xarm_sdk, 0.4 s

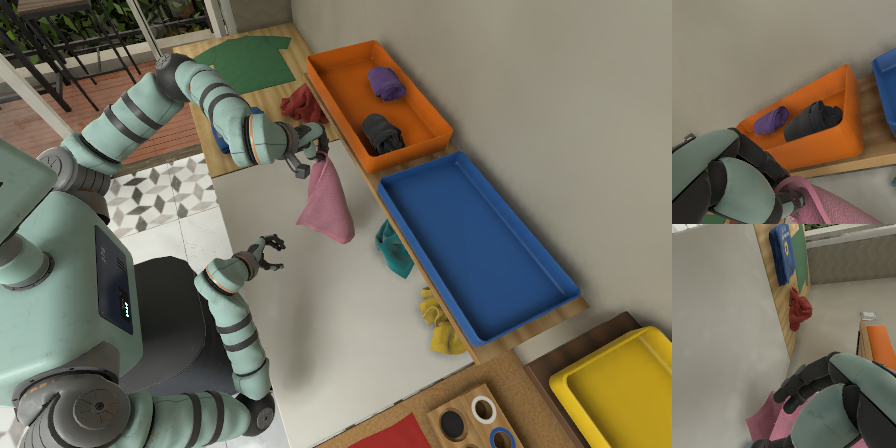R 411 0 967, 60 -13 -79, 29 95 7, 35, tips 13 15 104, 18 63 105, 3 63 105. L 564 77 1193, 30 1 -95, -76 -60 -25, 0, tips 14 -36 103, 15 -49 106, 4 -43 103. Base. Camera 405 -358 1696, 21 46 -86, 92 -39 1
right.set_servo_cartesian([410.5, 0.0, 967.3, 175.0, 37.8, 160.0])
right.set_gripper_position(373)
right.move_thumb(12.6, 15.3, 104.4)
right.move_index(18.0, 63.2, 105.1)
right.move_middle(3.5, 63.4, 105.2)
left.set_servo_cartesian([563.8, 77.2, 1192.8, -165.6, -9.7, -54.1])
left.set_gripper_position(0)
left.move_thumb(14.4, -36.1, 102.9)
left.move_index(14.6, -48.7, 105.5)
left.move_middle(3.9, -42.9, 103.1)
base.move(0.0, 0.0, 0.0)

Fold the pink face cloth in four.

right.set_servo_cartesian([417.9, 14.9, 975.1, 179.6, 49.5, 167.7])
right.set_gripper_position(377)
right.move_thumb(12.7, 15.0, 104.4)
right.move_index(18.0, 62.8, 105.0)
right.move_middle(3.5, 63.0, 105.3)
left.set_servo_cartesian([563.6, 77.2, 1192.8, -165.6, -9.7, -54.1])
left.move_thumb(14.9, -53.0, 94.9)
left.move_index(17.0, -33.6, 99.3)
left.move_middle(4.2, -40.2, 102.2)
